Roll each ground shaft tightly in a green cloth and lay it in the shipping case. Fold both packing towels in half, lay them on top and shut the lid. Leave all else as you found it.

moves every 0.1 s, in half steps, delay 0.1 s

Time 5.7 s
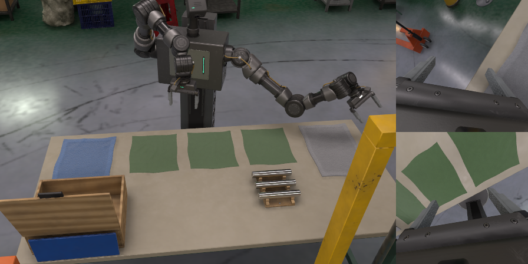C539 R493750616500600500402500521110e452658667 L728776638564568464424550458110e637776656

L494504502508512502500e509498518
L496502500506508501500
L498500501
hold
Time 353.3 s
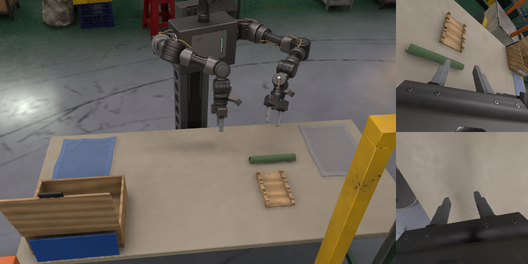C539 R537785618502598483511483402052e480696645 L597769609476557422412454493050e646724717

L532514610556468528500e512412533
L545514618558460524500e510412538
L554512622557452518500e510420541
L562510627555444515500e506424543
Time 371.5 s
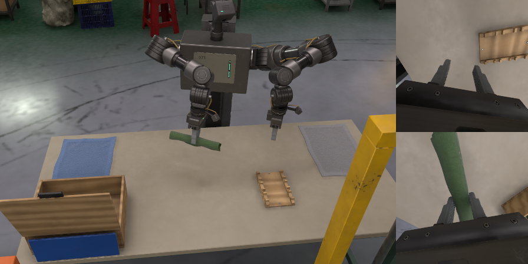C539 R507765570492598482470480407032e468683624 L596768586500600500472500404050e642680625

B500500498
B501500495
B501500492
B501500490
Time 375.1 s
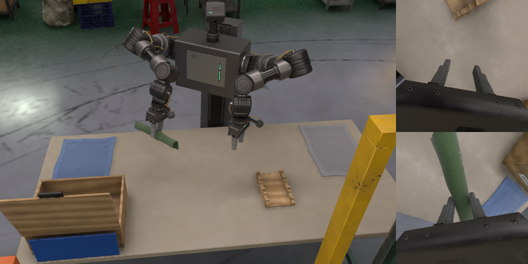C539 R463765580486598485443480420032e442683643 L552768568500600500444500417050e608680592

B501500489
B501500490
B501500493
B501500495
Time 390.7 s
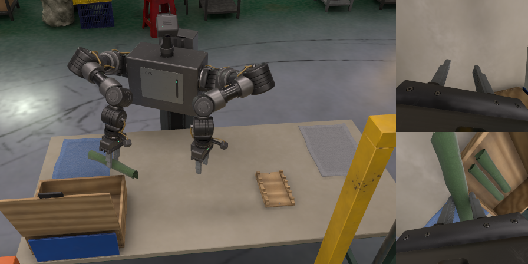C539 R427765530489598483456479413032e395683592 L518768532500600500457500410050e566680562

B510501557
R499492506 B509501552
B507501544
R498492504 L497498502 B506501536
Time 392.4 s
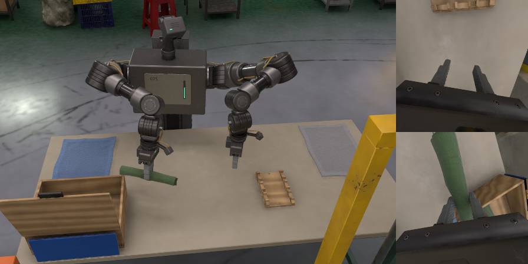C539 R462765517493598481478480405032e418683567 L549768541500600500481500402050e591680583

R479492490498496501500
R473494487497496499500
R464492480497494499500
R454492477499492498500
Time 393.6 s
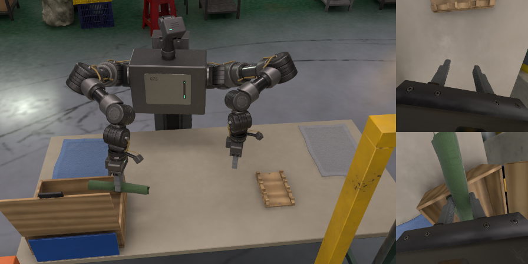C539 R434766500497597477493477403032e399685566 L549768541500600500481500402050e591680583

R429490460494488499500e463520495
R429492460496488500500e469522496
R429492460497488499500e477524493
R428492458497488499500
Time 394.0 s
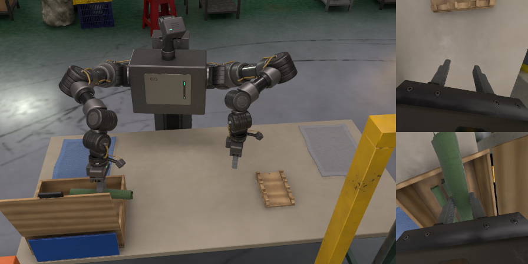C539 R419765492500597475501475403032e392689565 L549768541500600500481500402050e591680583

R428496458494488499500e482532487
R434506459494488499500e487536487
R444520465493492500500e485538488
R455530467491496501500e484530494
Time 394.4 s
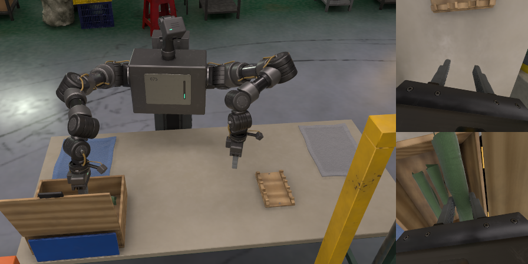C539 R405767483503596473509473404032e389696563 L549768541500600500481500402050e591680583

R472536475490498499500e480530494
R485532484490500499500e481524496
R494524490e486516500
R495514496496500500500
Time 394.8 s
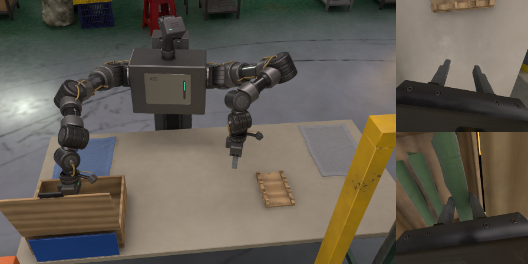C539 R398775477504595468511468406032e386702561 L549768541500600500481500402050e591680583

R499502498497500499500
hold
hold
hold
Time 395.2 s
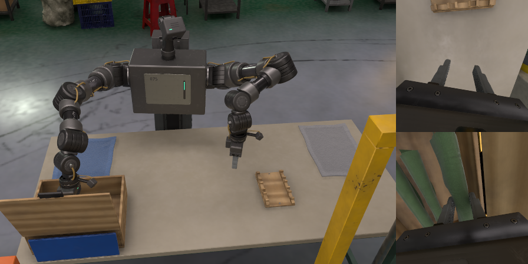C539 R398778476504594466510466407032e385704561 L549768541500600500481500402050e591680583

hold
hold
R502488503
hold
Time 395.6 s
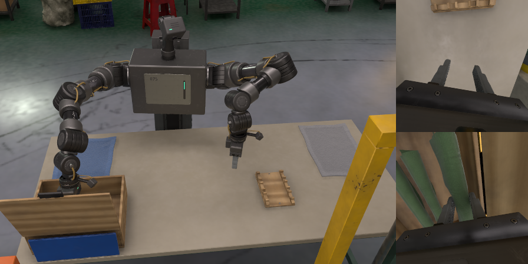C539 R398778476504594466510466407032e385704561 L549768541500600500481500402050e591680583

hold
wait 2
R502496503
R501502502
R501510502
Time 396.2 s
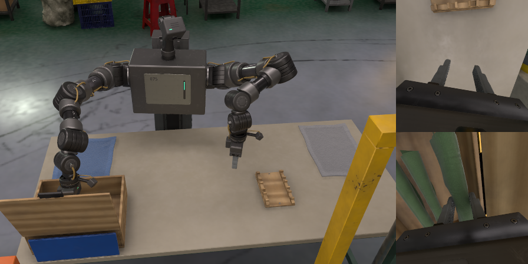C539 R398778476504594466511466407032e385704561 L549768541500600500481500402050e591680583

R500516500497500499500
R501524497
R500528496
R501534494497500499500
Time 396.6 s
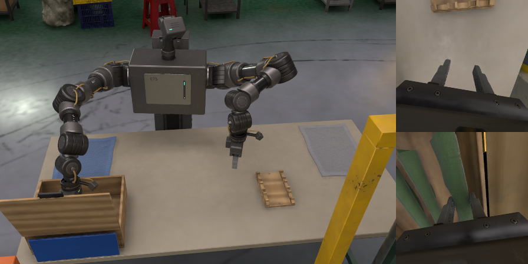C539 R398782475504594466510465407032e384707561 L549768541500600500481500402050e591680583

R502538496
R502536496
R502528496
R502520496497500499500
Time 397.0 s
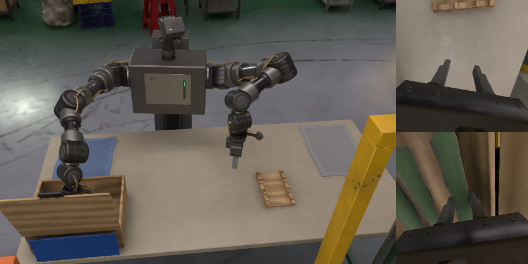C539 R398791474504594465510465407032e385713559 L549768541500600500481500402050e591680583

R502512499
R500506504498500501500
R500502507501500502500
R499504510503500501500
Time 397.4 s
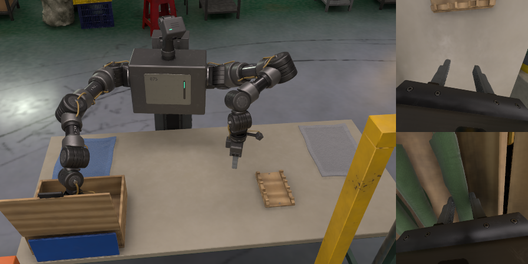C539 R398796473504593464510464407032e385716559 L549768541500600500481500402050e591680583

R500506512504500500500
R500508514504500500500
R500508514506500501500
R499506517506500501500
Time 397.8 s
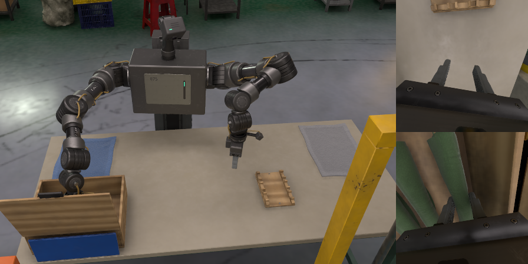C539 R398799475504594467510467406032e385717558 L549768541500600500481500402050e591680583

R499504517506500501500
R497504518507500500500
R498506520508500502500
R497506518510500501500
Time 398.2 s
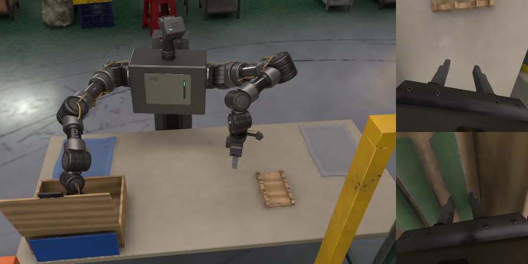C539 R398801478503596472511472405032e386719558 L549768541500600500481500402050e591680583

R499504517511500502500
R500500512510500501500
R504496510
R500492507503500501500
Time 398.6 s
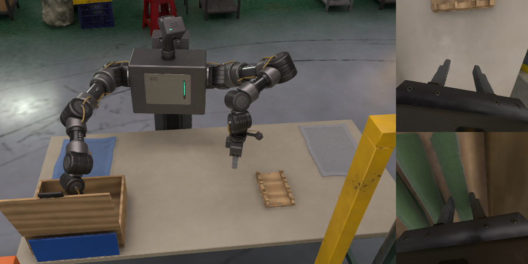C539 R398804481503598479511479403032e390720557 L549768541500600500481500402050e591680583

hold
hold
hold
hold
R501492502
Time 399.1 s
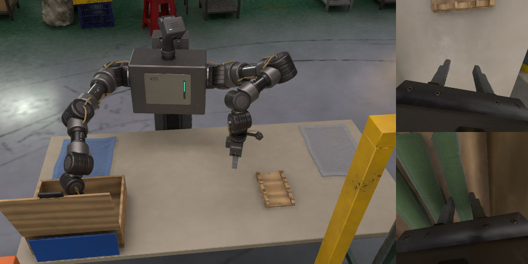C539 R397804481502598481511481403032e391721557 L549768541500600500481500402050e591680583

R500494500
hold
hold
hold
R499494503
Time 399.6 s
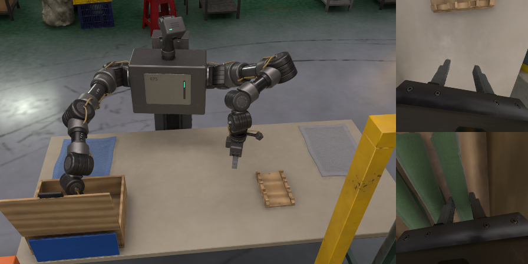C539 R397804481502598481511481403032e392721556 L549768541500600500481500402050e591680583

hold
R499496503
hold
R499496503
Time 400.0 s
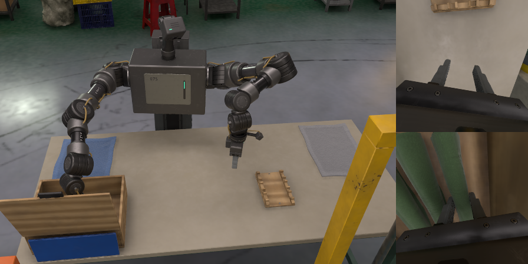C539 R397805481503598481511480403032e391721557 L549768541500600500481500402050e591680583

hold
R499498503
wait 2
R500500504
hold
R501492502500500500500
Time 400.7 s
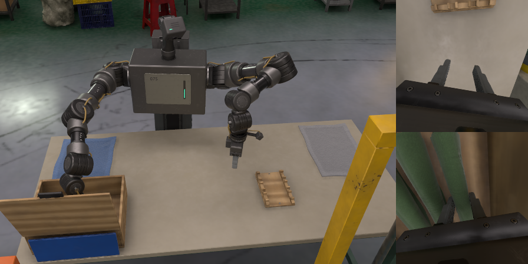C539 R397805481503598480511480403032e391721557 L549768541500600500481500402050e591680583

R500492500
R500494500
hold
hold
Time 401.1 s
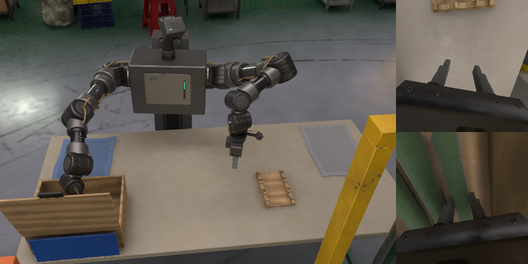C539 R397805481503598481511480403032e391721557 L549768541500600500481500402050e591680583

hold
R500500500500500500510
R500500500500500500503
hold
R498496501
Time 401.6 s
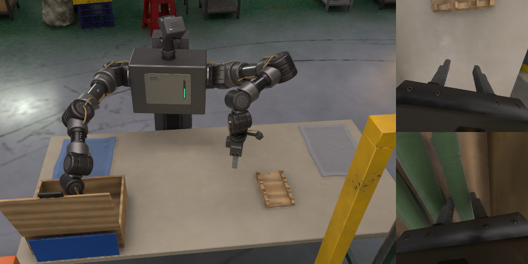C539 R397805481503598480511480403035e391721557 L549768541500600500481500402050e591680583

R500502500500500500504
hold
R501504502
hold
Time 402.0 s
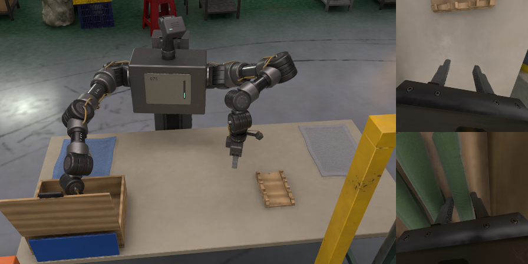C539 R397805481503598480511480403039e391722557 L549768541500600500481500402050e591680583

hold
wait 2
R500494500500500500503
R499488503
R500480504
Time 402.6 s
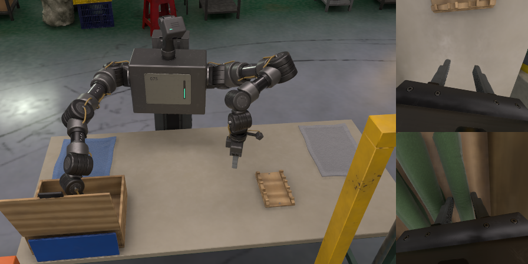C539 R397805481503598480511480403039e391721557 L549768541500600500481500402050e591680583

R499472506
R498460508
R498454511
R499446513
